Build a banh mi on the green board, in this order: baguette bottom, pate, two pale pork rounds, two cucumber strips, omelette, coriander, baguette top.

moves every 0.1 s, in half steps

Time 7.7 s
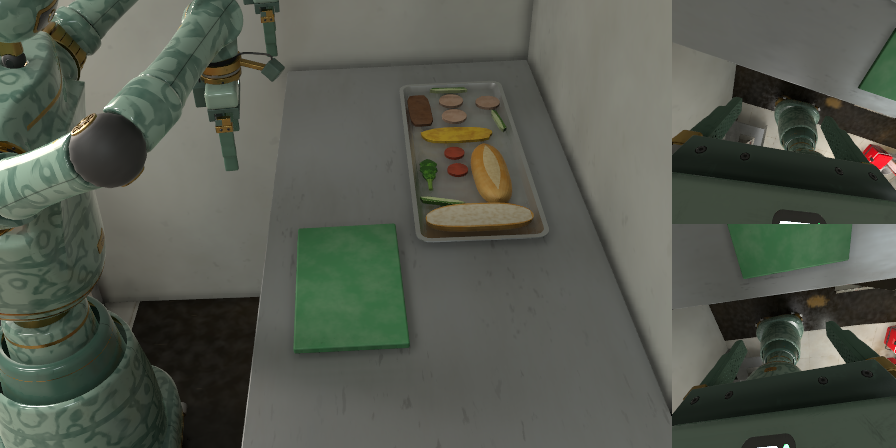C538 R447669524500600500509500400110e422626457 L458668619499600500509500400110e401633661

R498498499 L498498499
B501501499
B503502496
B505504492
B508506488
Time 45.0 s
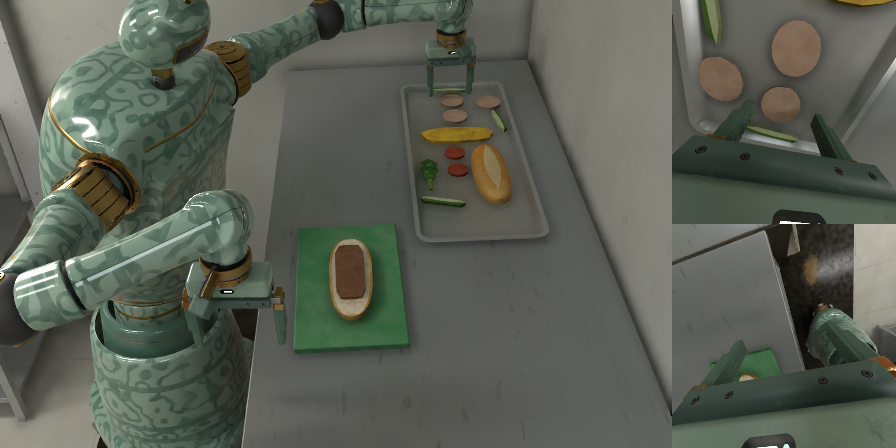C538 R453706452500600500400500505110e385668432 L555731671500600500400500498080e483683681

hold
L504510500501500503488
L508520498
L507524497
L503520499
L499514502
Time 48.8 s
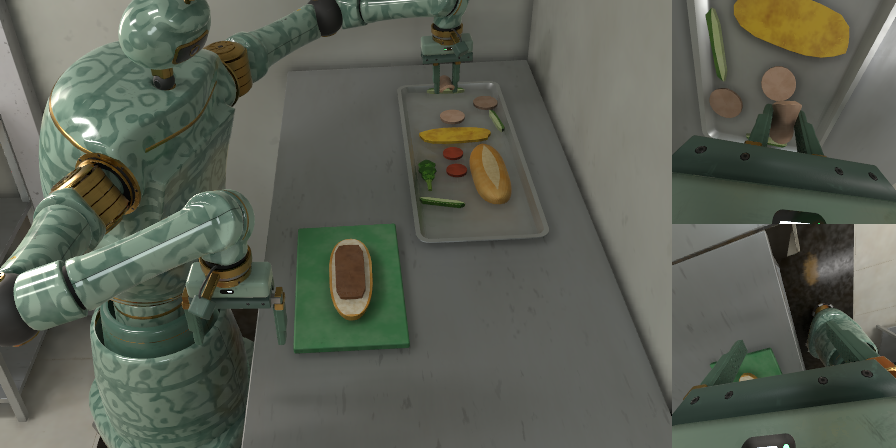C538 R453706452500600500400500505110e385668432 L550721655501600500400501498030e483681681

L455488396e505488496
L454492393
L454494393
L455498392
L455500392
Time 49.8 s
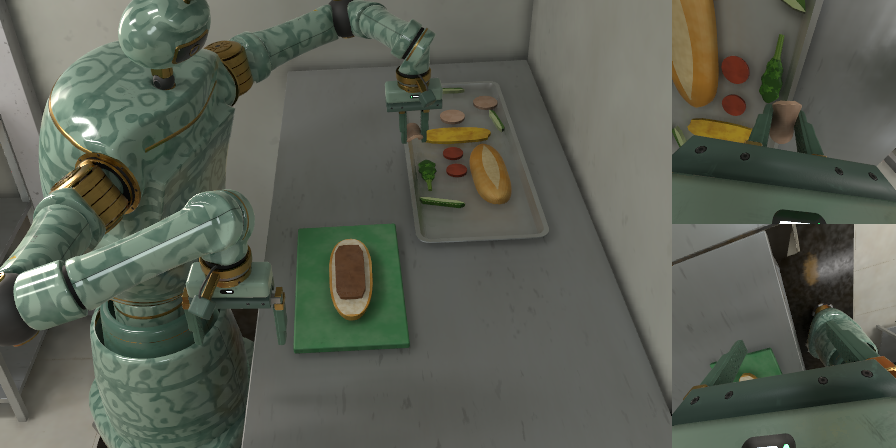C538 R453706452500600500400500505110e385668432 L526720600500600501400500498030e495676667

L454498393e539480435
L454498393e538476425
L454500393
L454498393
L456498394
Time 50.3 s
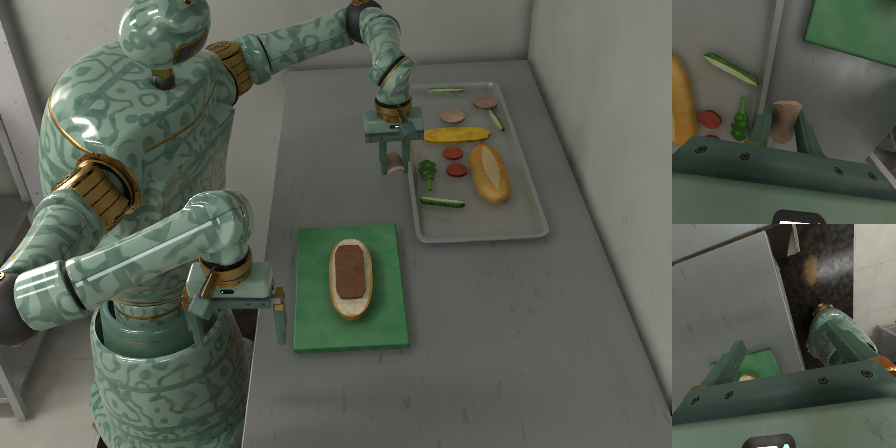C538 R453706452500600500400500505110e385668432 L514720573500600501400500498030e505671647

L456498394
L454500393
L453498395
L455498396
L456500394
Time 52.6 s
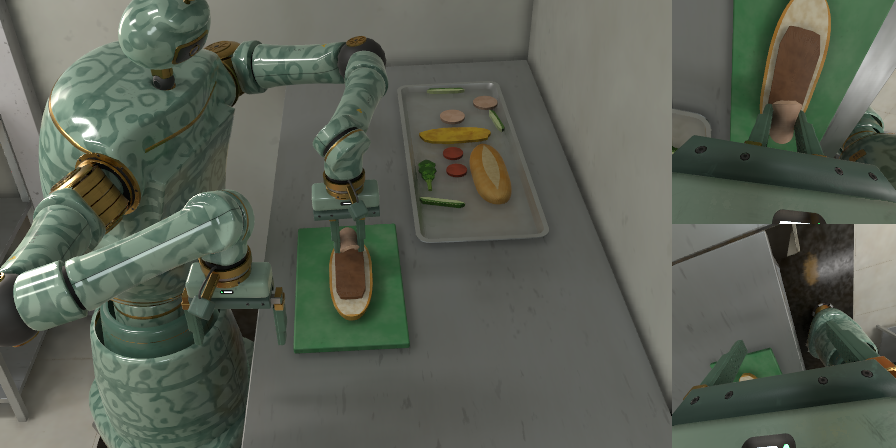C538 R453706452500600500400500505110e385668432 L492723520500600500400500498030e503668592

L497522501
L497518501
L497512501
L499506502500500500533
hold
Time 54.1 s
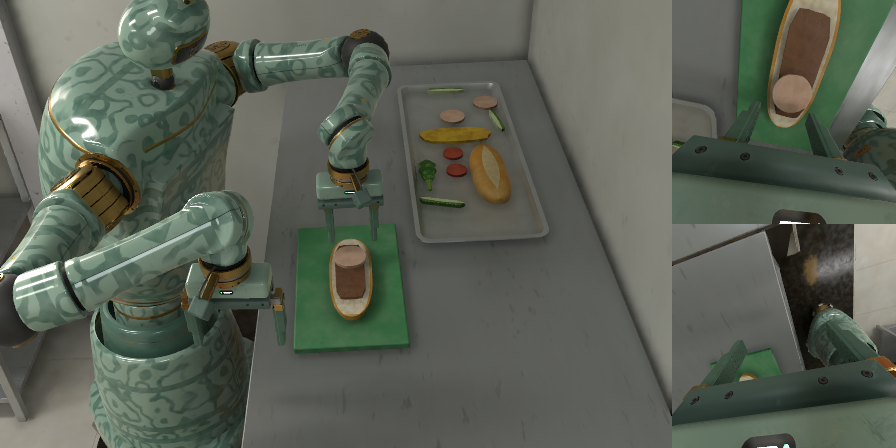C538 R453706452500600500400500505110e385668432 L495720527500600499400500498077e505666599

L548486599502500501500
L548496603
L550500604
L549504606
L547504605e499522599
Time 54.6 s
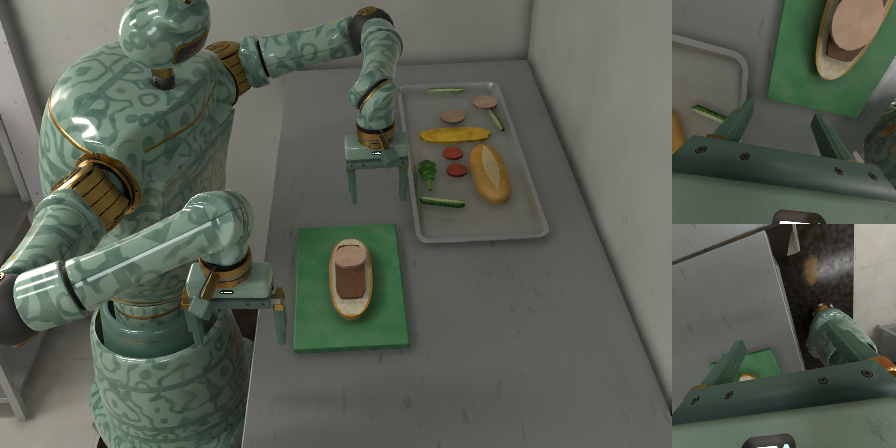C538 R453706452500600500400500505110e385668432 L507718552500600499400500498080e508666626

L547506605
L550504604
L550504604
L548504603
L548504603
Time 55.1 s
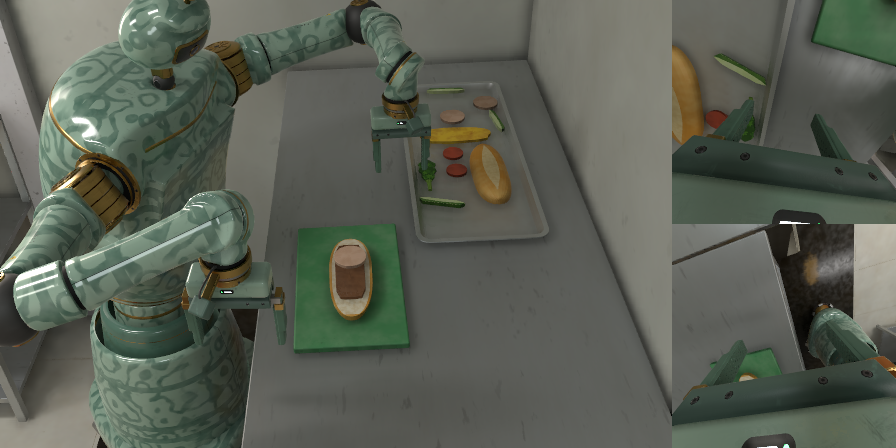C538 R453706452500600500400500505110e385668432 L520719579500600499400500498080e504672650

L550504604
L548504603
L548504603
L546502602
L548502603
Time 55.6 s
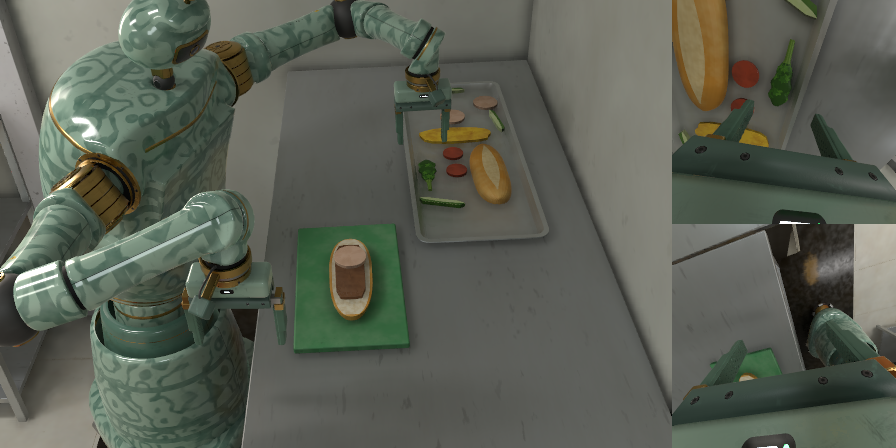C538 R453706452500600500400500505110e385668432 L533720605500600499400500498080e495676667

L548502603
L549504601
L547504600
L547504600
L546508602
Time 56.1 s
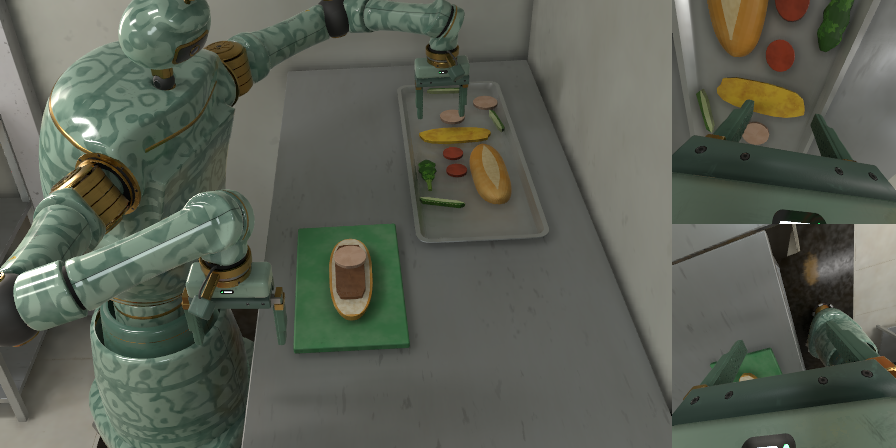C538 R453706452500600500400500505110e385668432 L546721632500600499400500498080e488679675

L545514599
L542524590
L537532575
L524536549
L512536523
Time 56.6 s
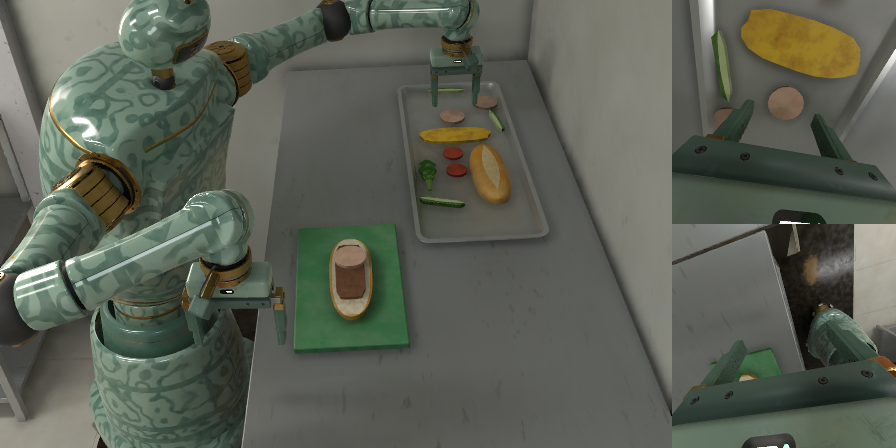C538 R453706452500600500400500505110e385668432 L556728653500600499400500498080e487682677

L503522507503500499500
hold
L501500498
hold
L498500499500500500487
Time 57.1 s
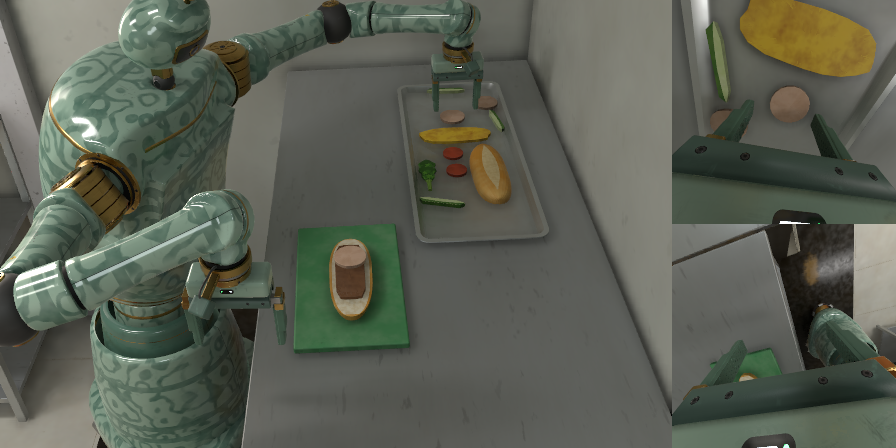C538 R453706452500600500400500505110e385668432 L556731654500600500400500498080e488683677

L491504495
L487510490
L491520492
L497524498
L498520499498500499500
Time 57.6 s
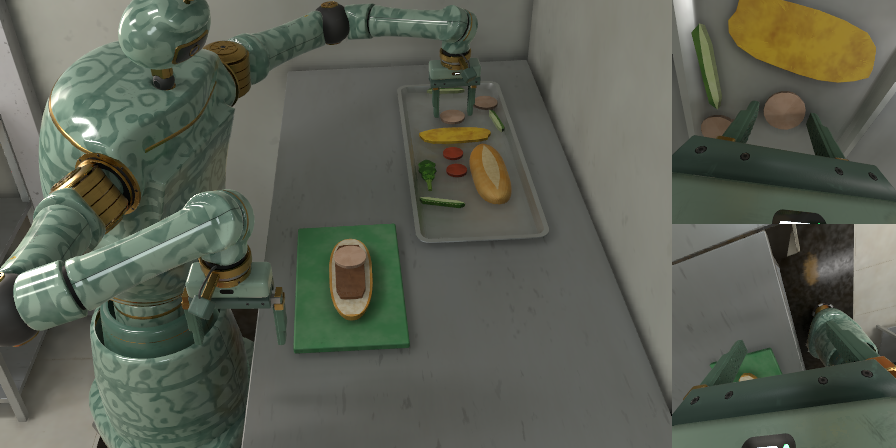C538 R453706452500600500400500505110e385668432 L555735652500600500400500498067e487684678

L500512500
hold
L500502500
hold
L498500499500500500463
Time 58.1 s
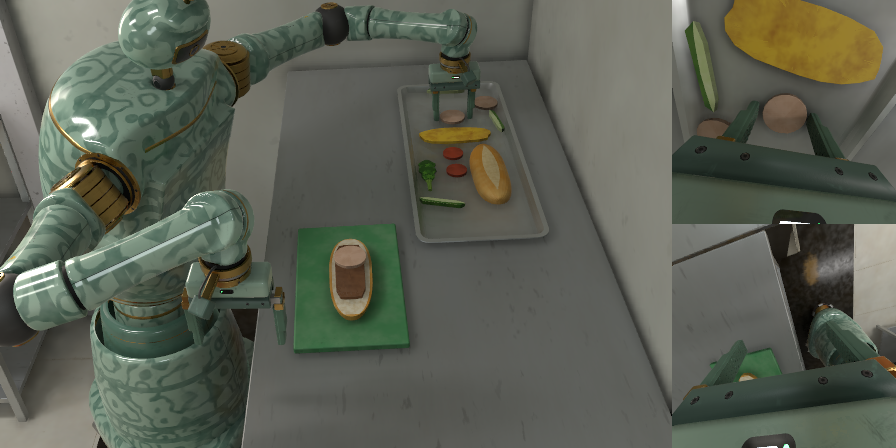C538 R453706452500600500400500505110e385668432 L555737652500600500400500498065e486685678

hold
hold
hold
L499496502
L499488502
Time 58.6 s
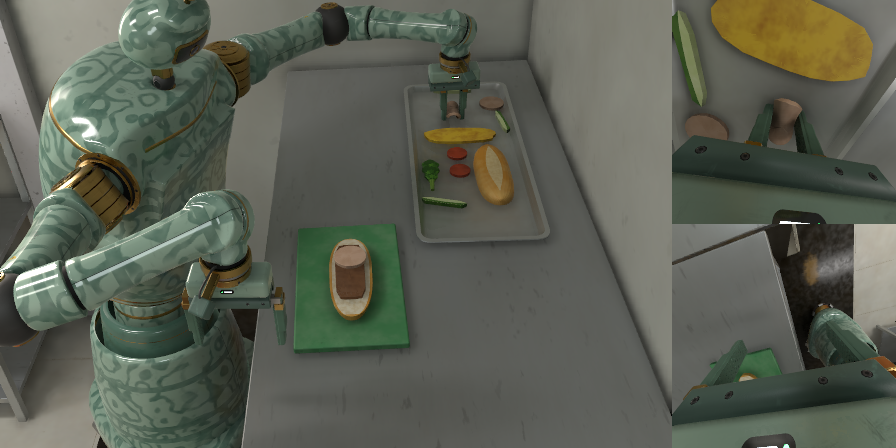C538 R453706452500600500400500505110e385668432 L554737652500600500400500498030e486685678

L500474500
L500462500
L500458500
L498462499
L500472500
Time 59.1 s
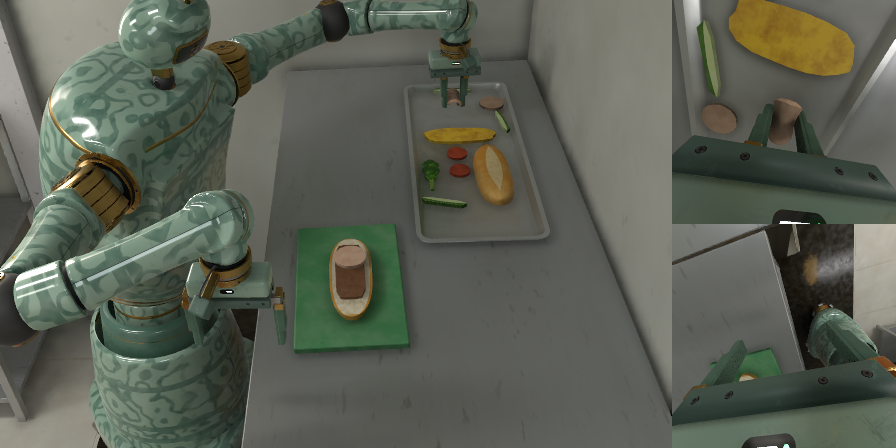C538 R453706452500600500400500505110e385668432 L555728652500600499400500498030e487683678

L500486500
hold
L497498501
hold
hold
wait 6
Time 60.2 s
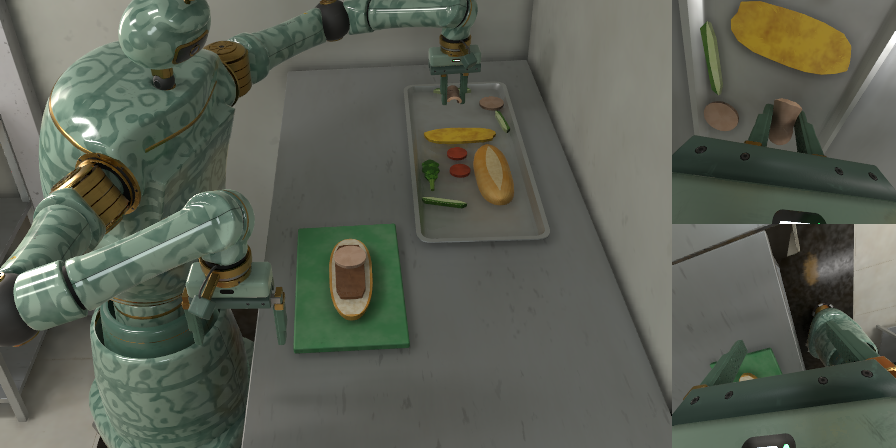C538 R453706452500600500400500505110e385668432 L555727652500600500400500498030e487682677

L496492488
L488484474
L480478455
L473478440
L467480419
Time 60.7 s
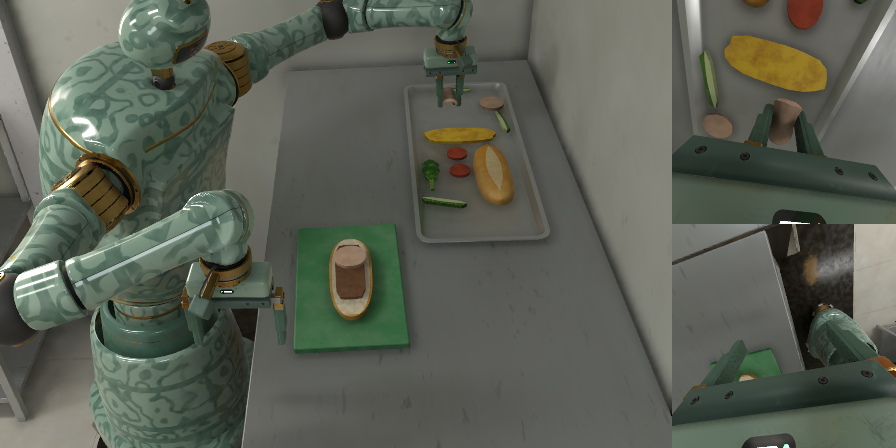C538 R453706452500600500400500505110e385668432 L550722642500600500400500498030e487681677

L462482407e514484485
L457486400500500500500
L457490397
L455496396
L457498397
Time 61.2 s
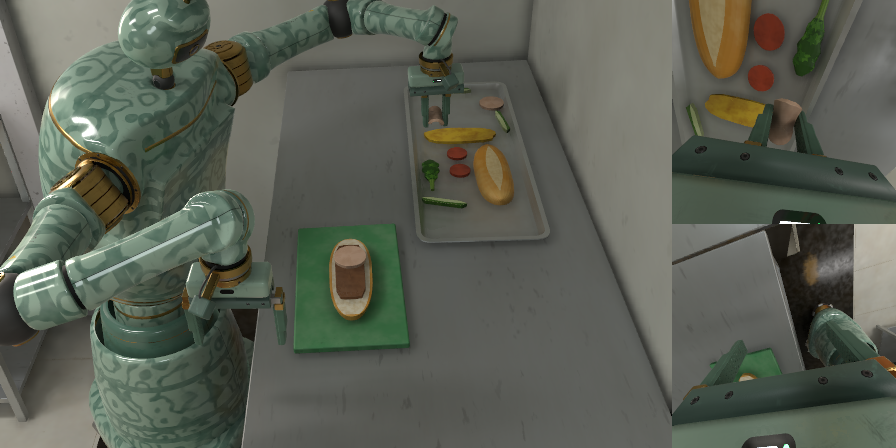C538 R453706452500600500400500505110e385668432 L539720616501600501400501498030e492678672

L455498396
L455498396
L455498396
L455498396
L457498397
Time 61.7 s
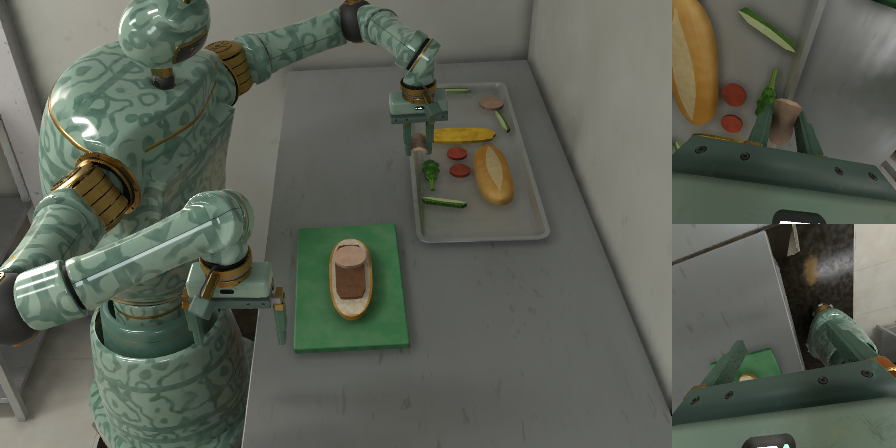C538 R453706452500600500400500505110e385668432 L528720589500600501400500498030e501675658

L457498397
L457500397
L455498396
L455498396
L455498396
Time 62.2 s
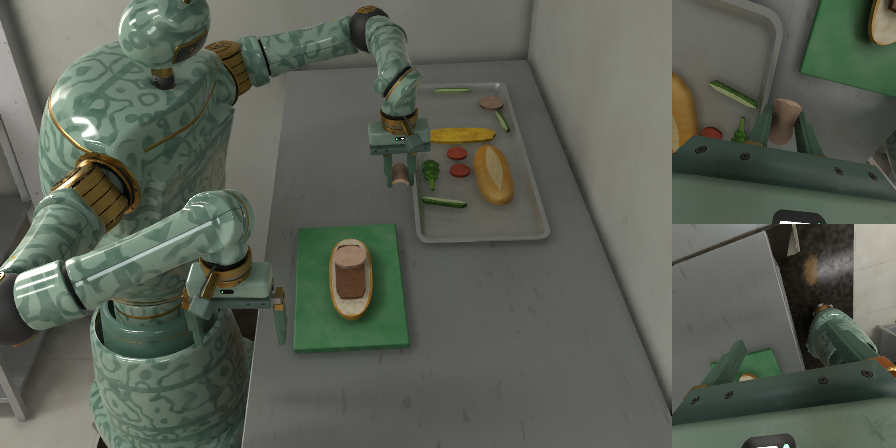C538 R453706452500600500400500505110e385668432 L516720562500600501400500498030e508671636

L456500399
L456498399
L457498397
L455498396
L455500396
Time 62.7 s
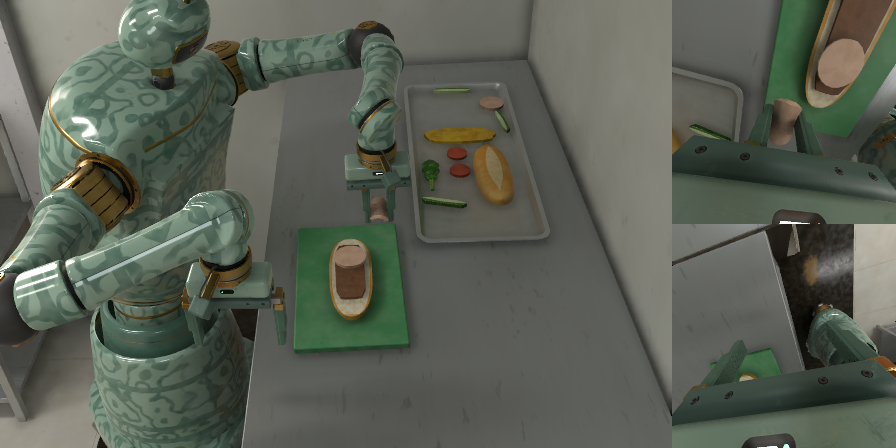C538 R453706452500600500400500505110e385668432 L505720535500600501400500498030e508668610

L457500397
L457502400
L459502405
L465504418
L471504431
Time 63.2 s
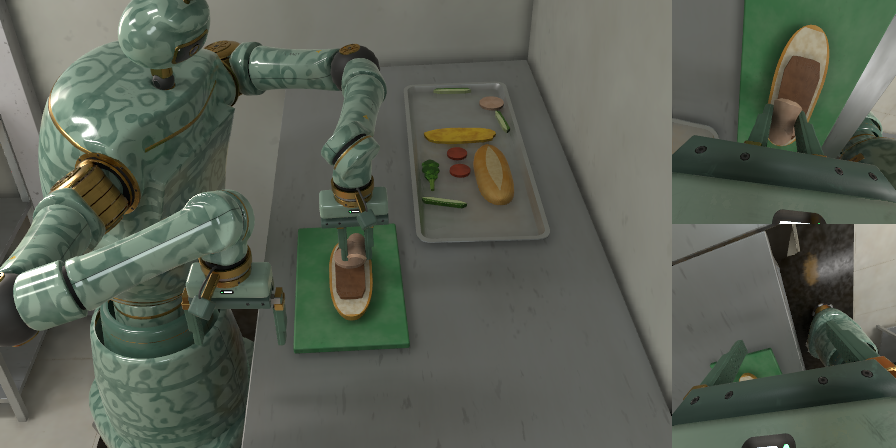C538 R453706452500600500400500505110e385668432 L494721511500600501400500498030e499668585

L480504451
L487504467
L494502483
hold
hold
hold
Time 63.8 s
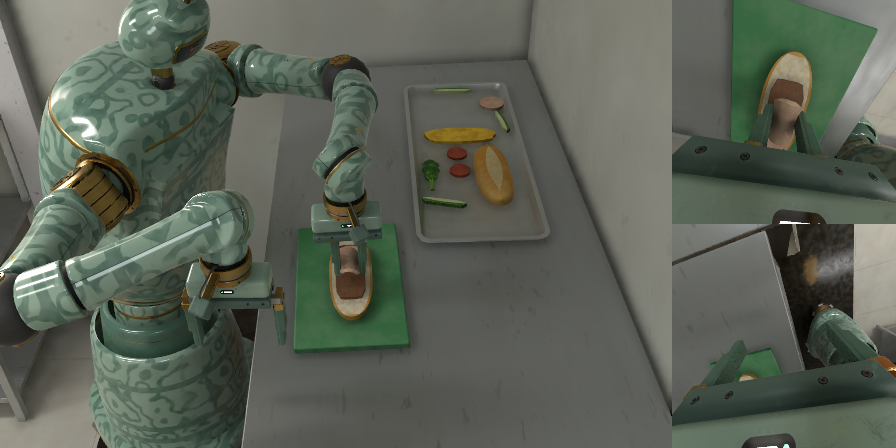C538 R453706452500600500400500505110e385668432 L492722504500600501400500498030e494669577

L501510503498498499500
L501522503
L501524503
L501518503499500502500
L499510502
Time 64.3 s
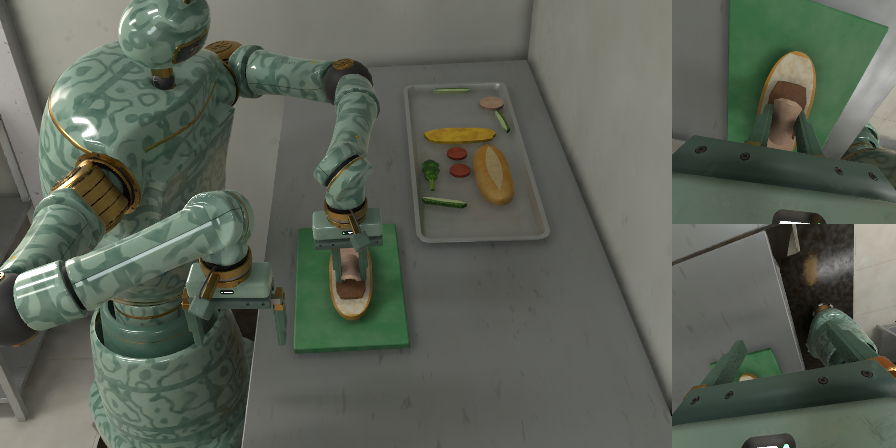C538 R453706452500600500400500505110e385668432 L492727505500600500400500497030e496672578

L499506502500500500533
hold
hold
hold
hold
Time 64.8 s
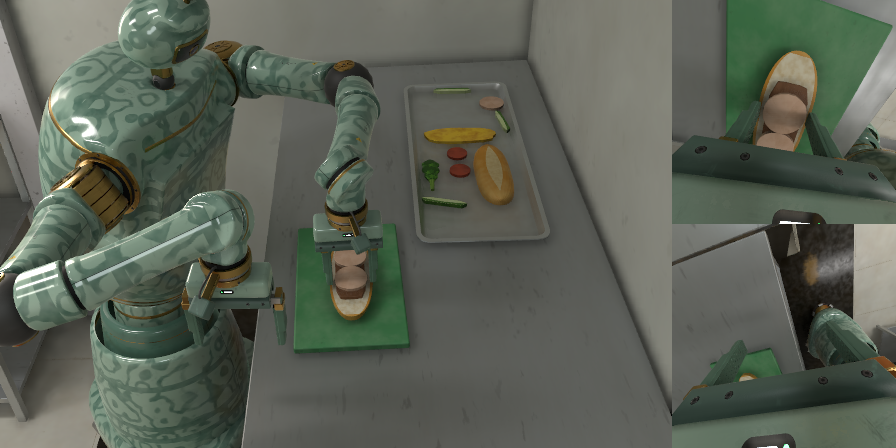C538 R453706452500600500400500505110e385668432 L492727505500600500400500497063e496672578

hold
L501478503
L503460511
L514454543500498500500
L526464578500496500474
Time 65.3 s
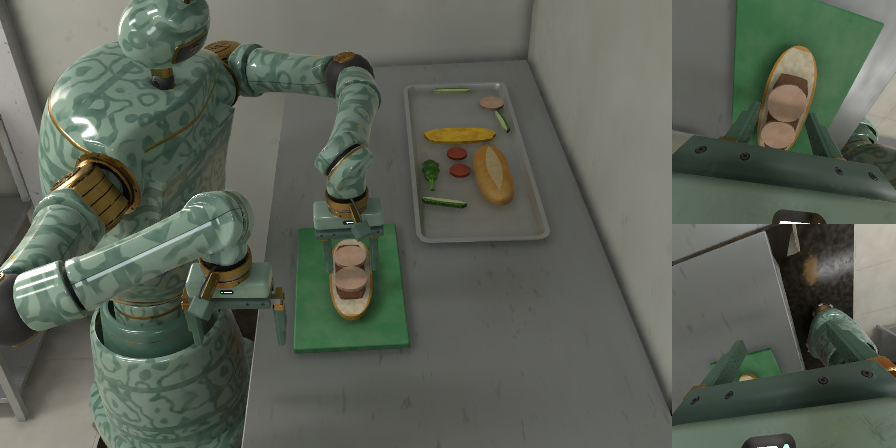C538 R453706452500600500400500505110e385668432 L493721508500600500400500497063e497668581

L539476607500488500500
L542486621502482501500
L542496628502476501500
L543500631502470501500
L545502632502466501500
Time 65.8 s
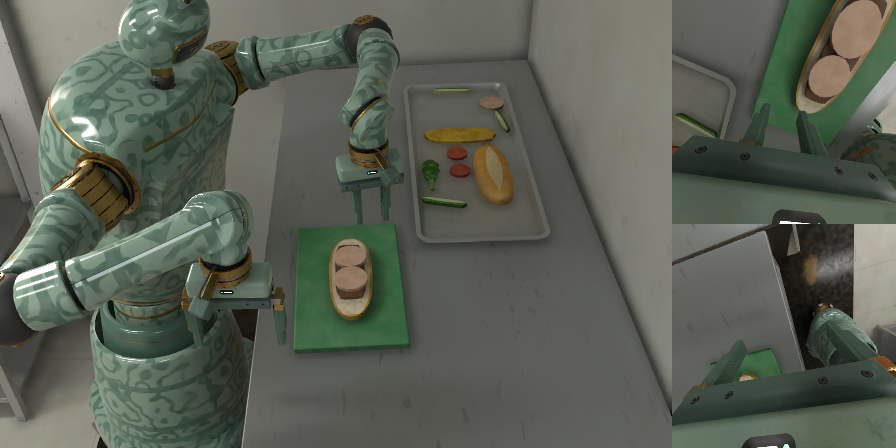C538 R453706452500600500400500505110e385668432 L504718538501600499402500480037e507664612

L546502630502464501500
L544504629502464501500e496508623
L543504631502464501500
L543504631502464501500
L544502629500464500500
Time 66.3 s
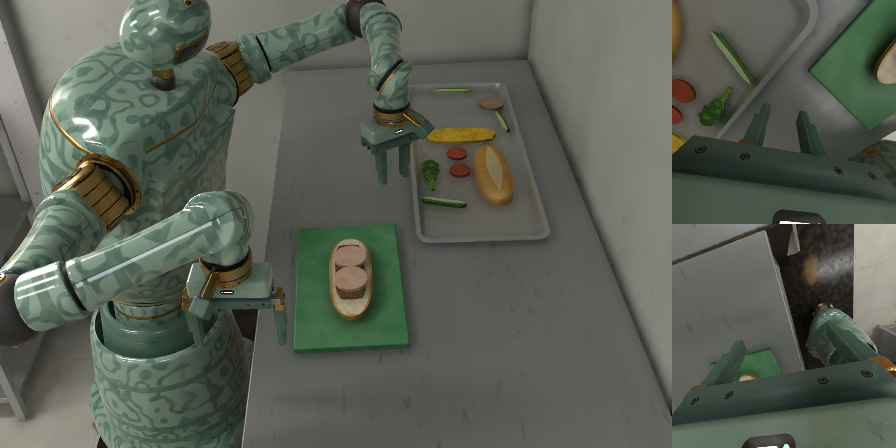C538 R453706452500600500400500505110e385668432 L515719571500600499413500450037e505665644

L543504631502464501500
L546504630502464501500
L546504630503464499500
L543502631503464499500
L543502631502464501500
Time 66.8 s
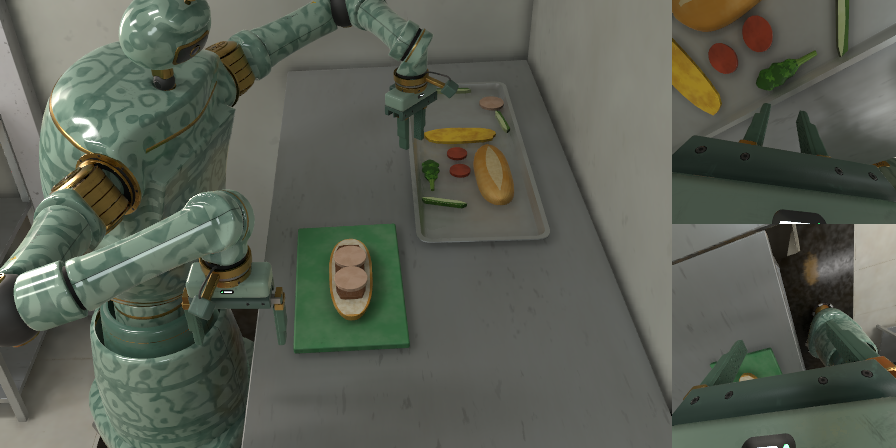C538 R453706452500600500400500505110e385668432 L527720604500600499433500425037e493670669

L543504631502462501500
L545504632503462499500
L543504631501464498500
L543504631501464498500
L543504631502464501500
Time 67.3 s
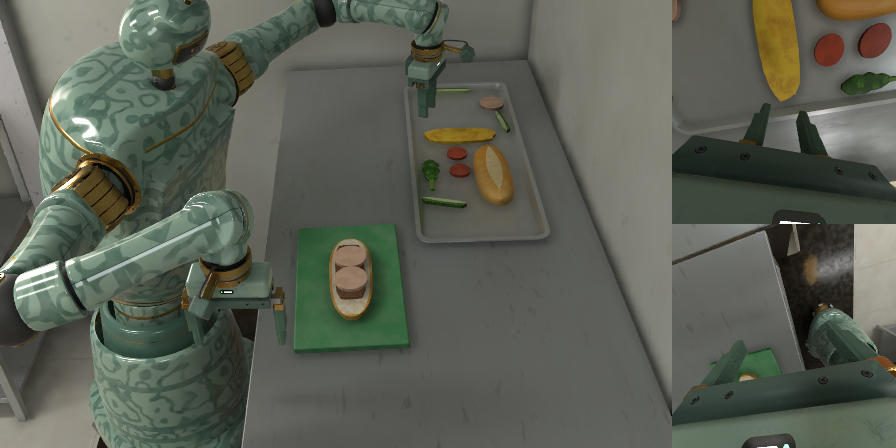C538 R453706452500600500400500505110e385668432 L539721637500600499461499408037e481675682

L546504630502464501500
L546504630503466499500
L543508631503470499500
L541514627503476499500
L536524615503482499500
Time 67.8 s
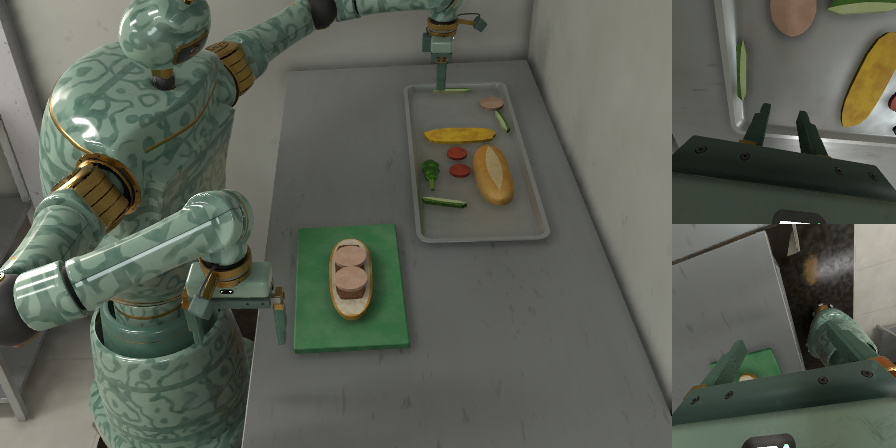C538 R453706452500600500400500505110e385668432 L550722669500600499488499401037e480677683

L530534595503488499500e517500487
L520538561
L509536531
L504524512
hold
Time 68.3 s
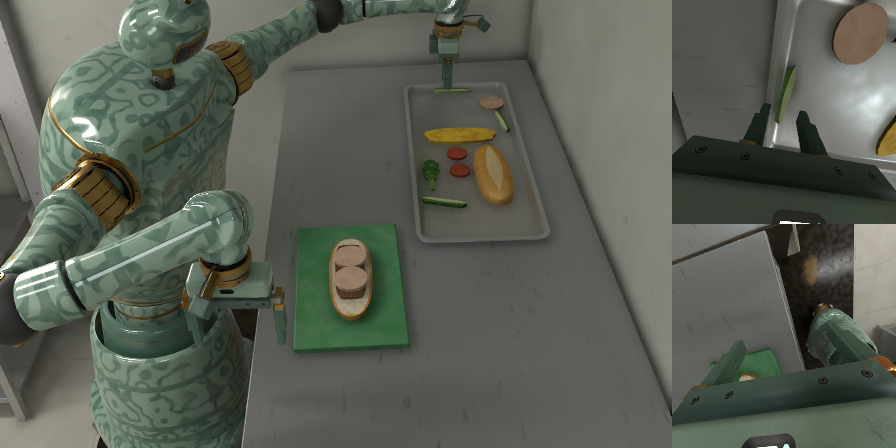C538 R453706452500600500400500505110e385668432 L555731683499600500493500400037e482679681

hold
hold
hold
L500500500500500500472
L501502498
L504504498
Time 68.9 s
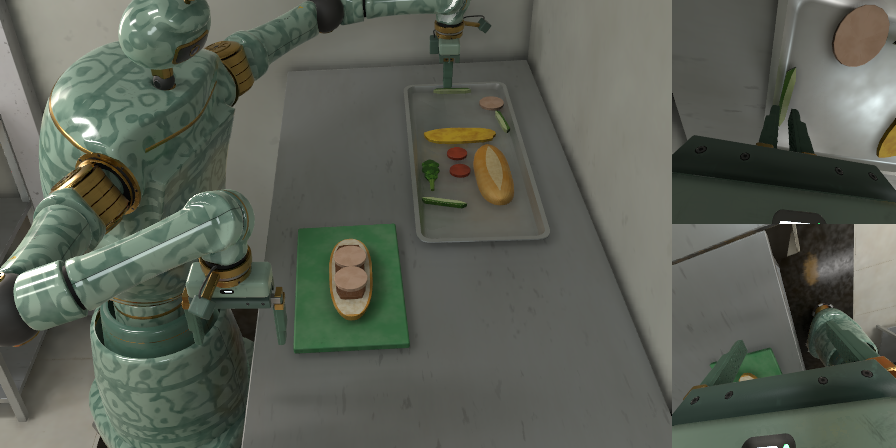C538 R453706452500600500400500505110e385668432 L555731683500600500493500400008e483679681

L508504498
L508504498
L507504497
L507506497
L509504496
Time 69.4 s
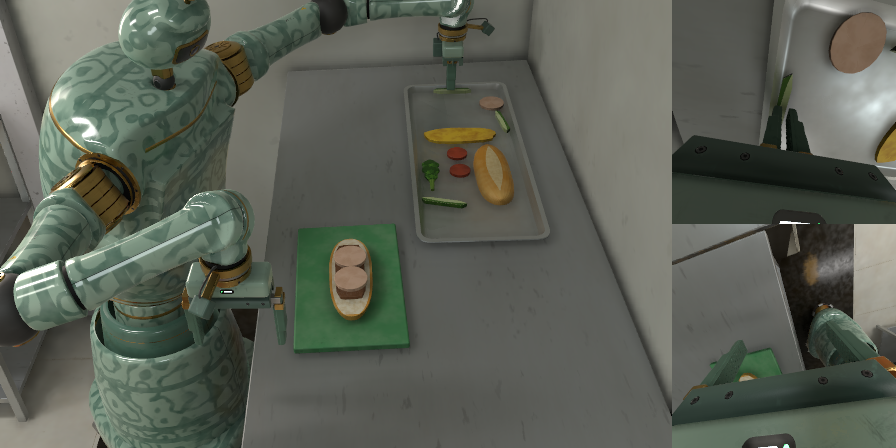C538 R453706452500600500400500505110e385668432 L557733682500600500493500400008e485679679

L509504496
L504506498
L500506500
L499506502
L499506502
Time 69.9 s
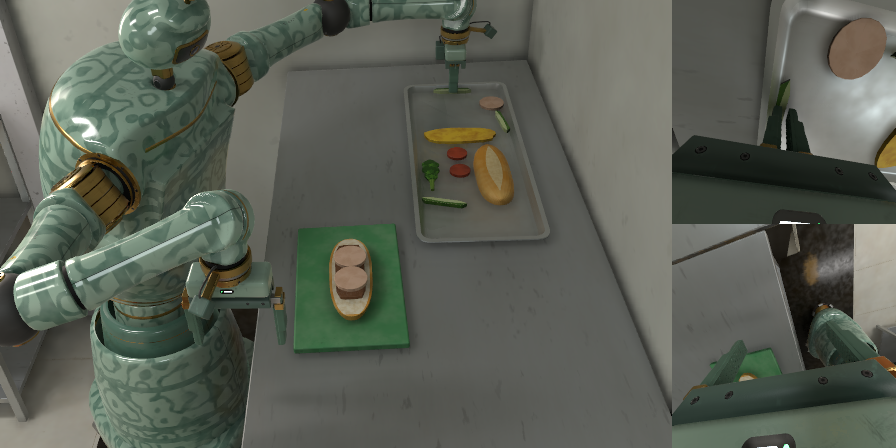C538 R453706452500600500400500505110e385668432 L559735682500600500493500400008e486679678

L500506500
L500498500
hold
hold
hold
hold
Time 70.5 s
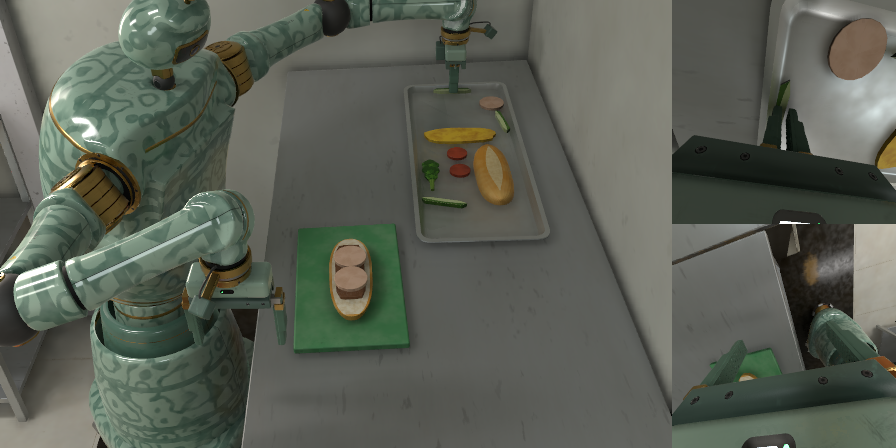C538 R453706452500600500400500505110e385668432 L559735682500600500493500400008e486679678

hold
L497502501
L498502499
L499502490
L498502480
L497502475498500499500
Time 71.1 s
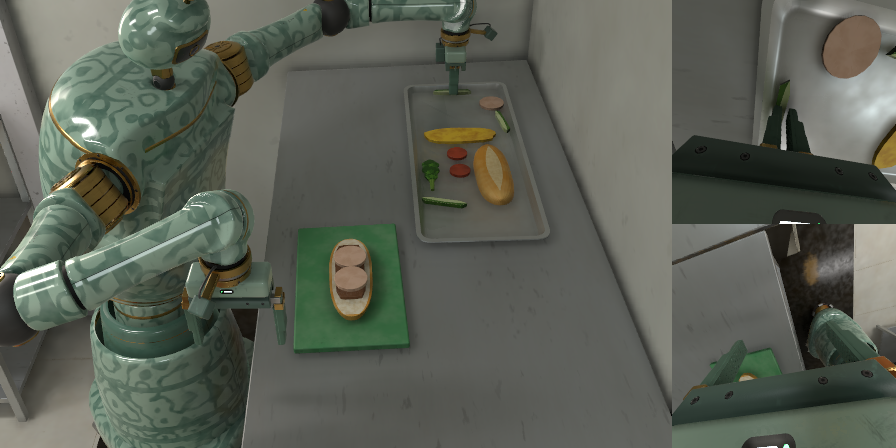C538 R453706452500600500400500505110e385668432 L558735679500600500493500400008e486679678

L497500477
L499496486
L500492496500500500520
L500490507
L499490518
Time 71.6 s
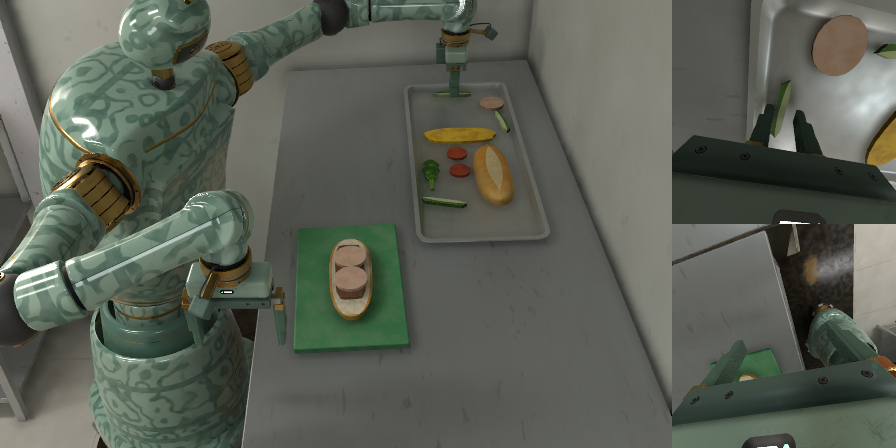C538 R453706452500600500400500505110e385668432 L559733678500600500493500400028e485679679

L498494515
hold
hold
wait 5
L498502499500500500497
L499504497499500502496
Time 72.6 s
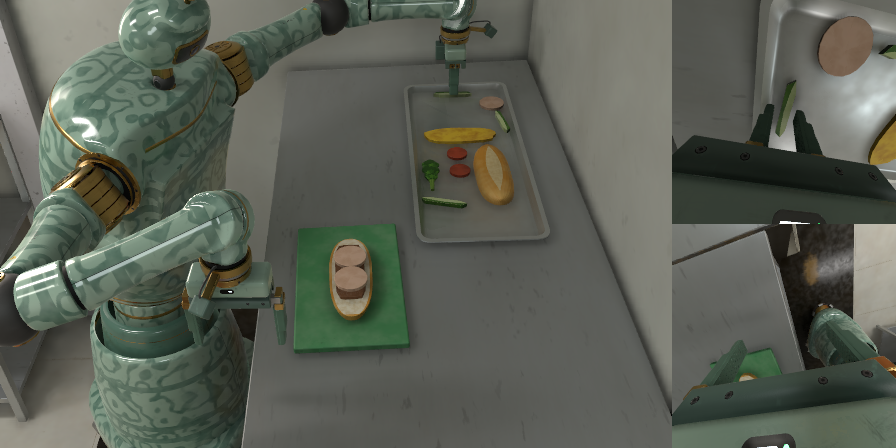C538 R453706452500600500400500505110e385668432 L558733679500600500493500400025e485679679

L499510497
L498516499
L499514502
L499508502
L500504500
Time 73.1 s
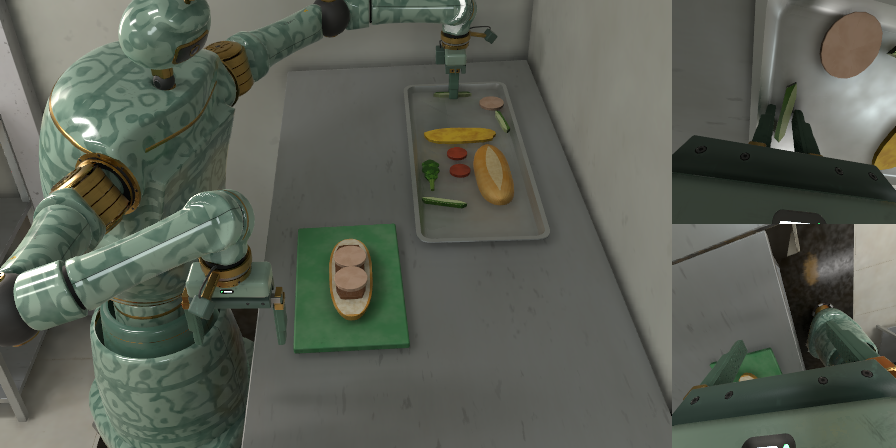C538 R453706452500600500400500505110e385668432 L558736679499600500493500400024e486680678

L498502499
hold
hold
hold
L500498500500500500497
L500498500500500500496
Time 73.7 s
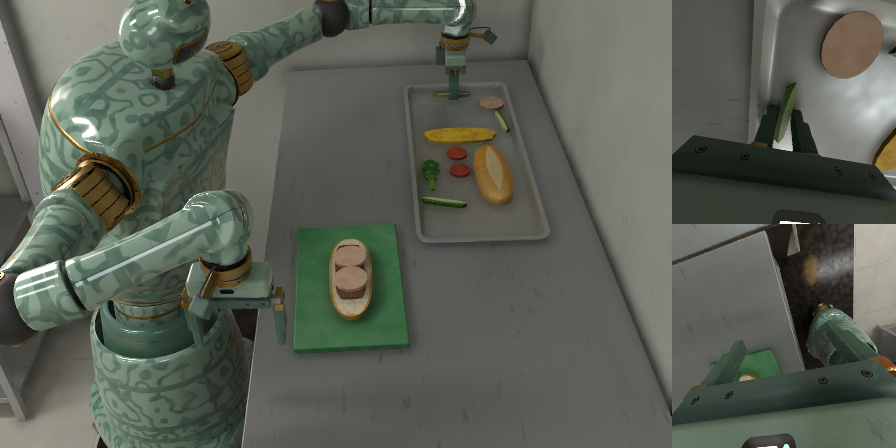C538 R453706452500600500400500505110e385668432 L558737679499600500493500400020e486680678

L500500500500500500497
hold
L497498501500500500497
hold
L500500500500500500497
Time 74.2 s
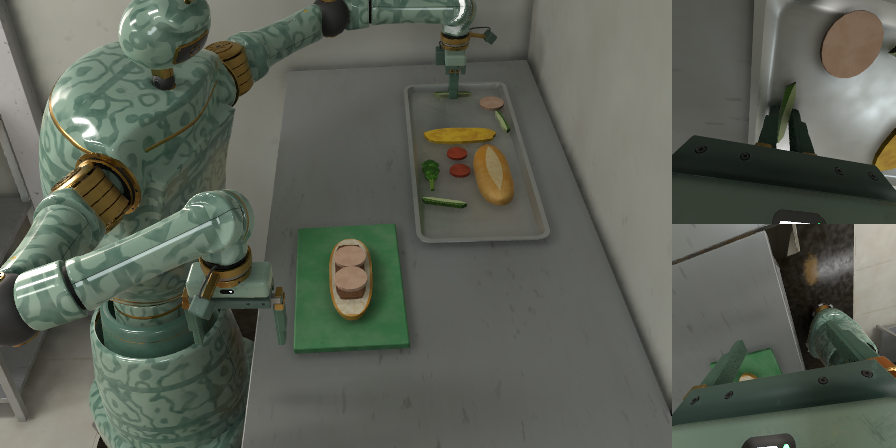C538 R453706452500600500400500505110e385668432 L558737679499600500493500400013e486680678

L500500500
hold
hold
L500494500
L500486500
L498474499
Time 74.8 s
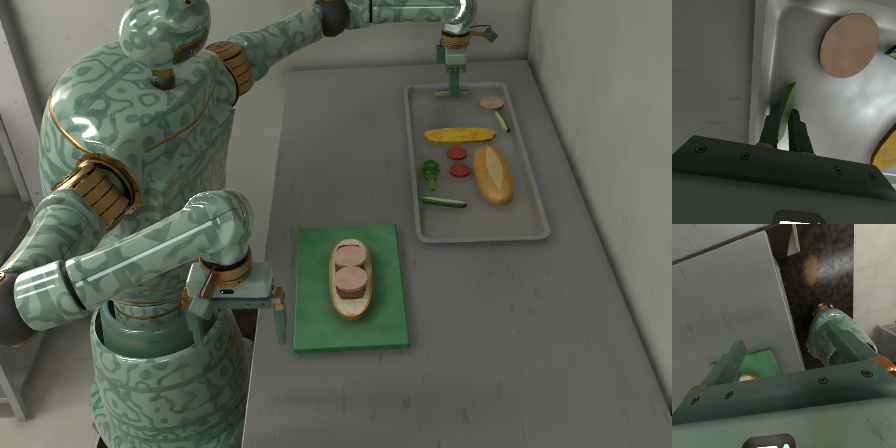C538 R453706452500600500400500505110e385668432 L558735679499600500493500400013e486680678

L497464501
L499460502
L500462500
L498470499
hold
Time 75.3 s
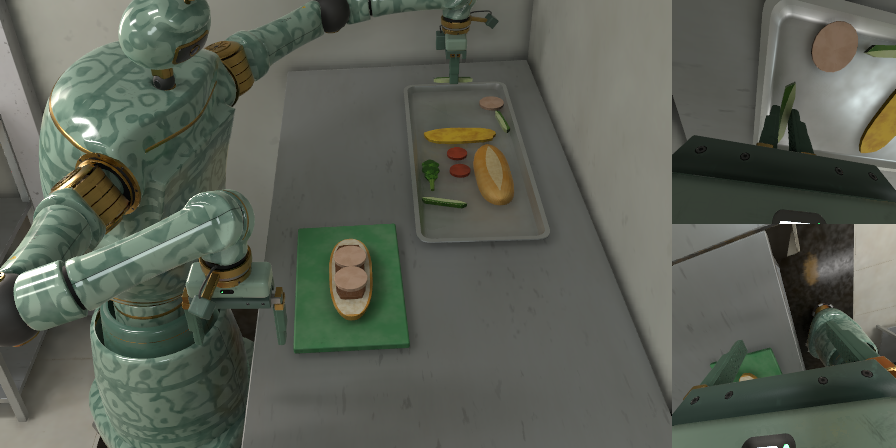C538 R453706452500600500400500505110e385668432 L558726679500600500493500400013e486677678

hold
hold
L496490488
L490482473499500497500
L480474455499504497500
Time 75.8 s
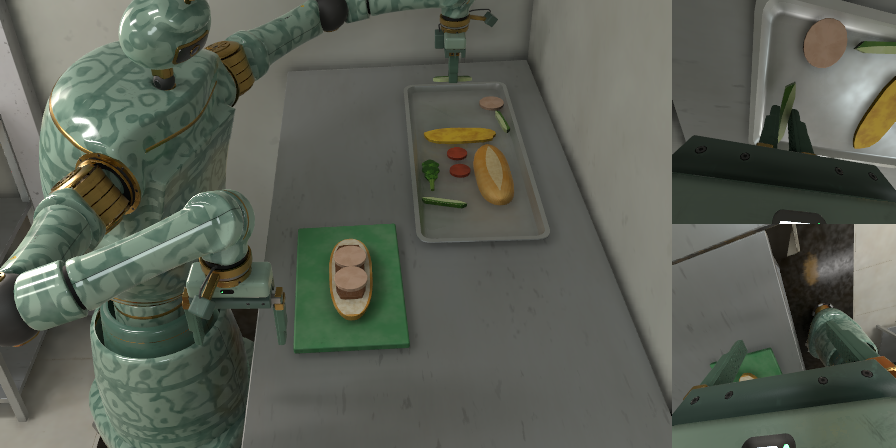C538 R453706452500600500400500505110e385668432 L557724675501600500492500400013e485677679

L473472440500508500500
L465474418500514500500
L459478401500520500500
L453484388500526500500e494488506
L450490381499530502500
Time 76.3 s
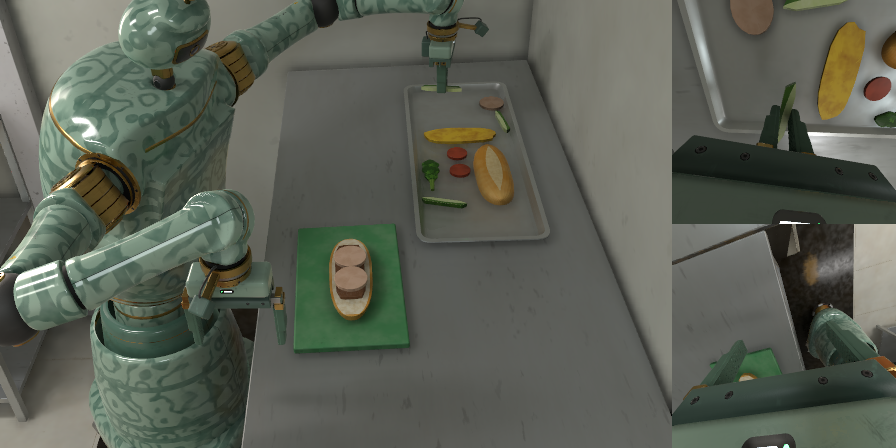C538 R453706452500600500400500505110e385668432 L547719652501600501476501403013e481676682

L449494379499534502500
L448496376497536501500
L448498376497536501500
L447498378498536503500
L447500378499536502500
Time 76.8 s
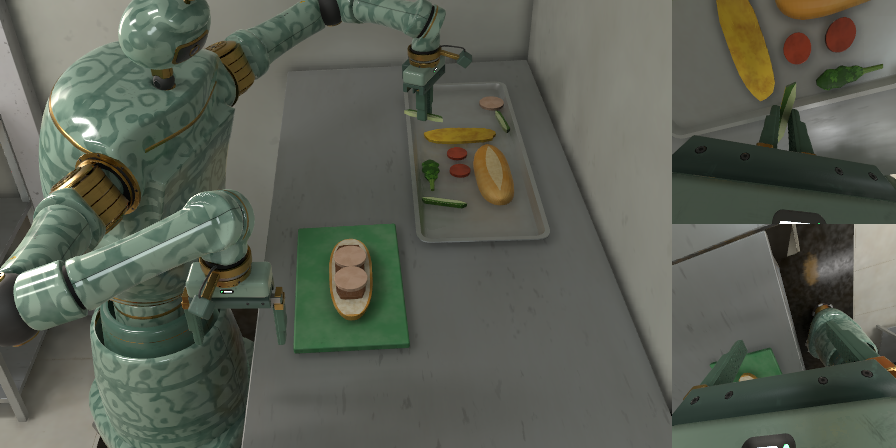C538 R453706452500600500400500505110e385668432 L534718621501600500447501415013e486673677

L448500376499536502500
L448498376499538502500
L448498376499538502500
L447500378497536501500
L447498378497536501500
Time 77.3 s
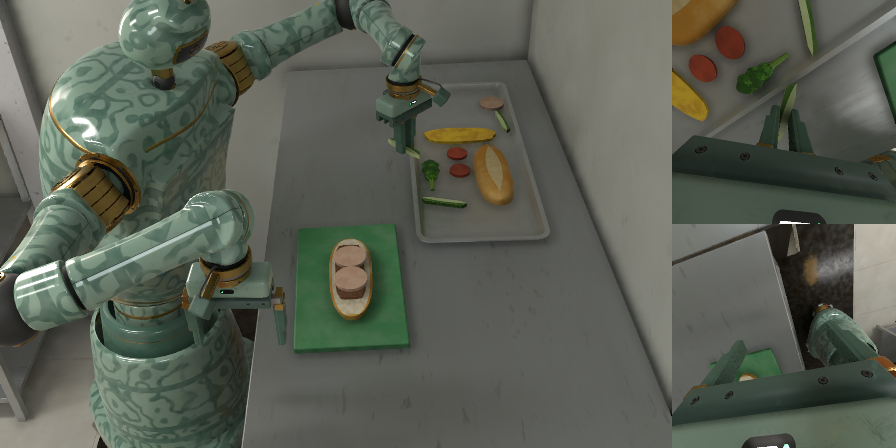C538 R453706452500600500400500505110e385668432 L521718589501600500423500436013e498668661

L449498379497536501500
L448498376499536502500
L448500376499536502500
L447500378498538499500
L447498378498538499500
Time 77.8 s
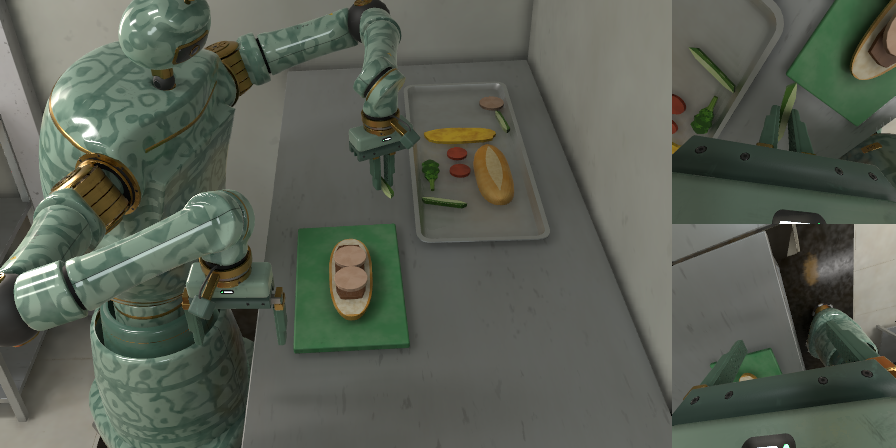C538 R453706452500600500400500505110e385668432 L507718558500600500406501465013e507665634

L447498378497536501500
L447500378499534502500
L449502379497532501500
L450502384498526499500
L454504393498520499500
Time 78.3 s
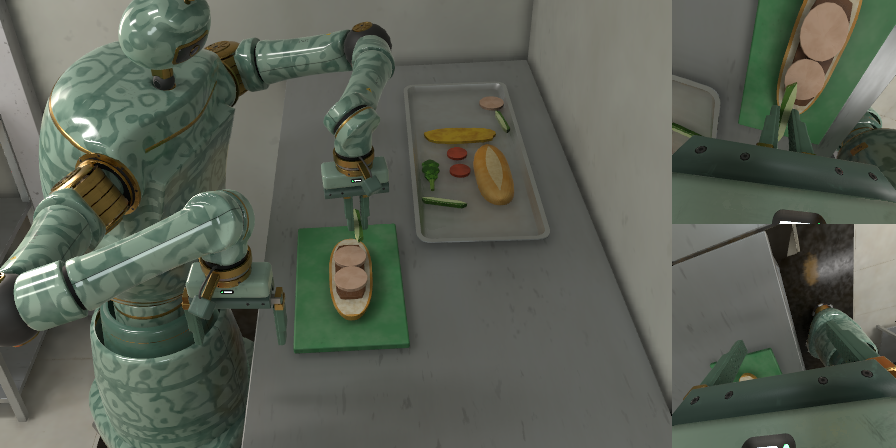C538 R453706452500600500400500505110e385668432 L495719528500600500400500491013e506665602

L461504409498514499500
L467506427497510501500
L476504446
L485504463
L492502481
